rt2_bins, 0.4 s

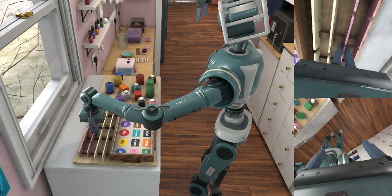R 290 -249 427, 1 0 -100, -1 -100 0, 110. L 540 488 33, 0 0 -100, 91 42 0, 11. Base. Camera -104 1172 843, 39 -73 -56, -89 -47 0

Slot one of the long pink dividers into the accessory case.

0 128 128 128 128 128 128 0 128 128 134 128 128 128 255 128 128 128
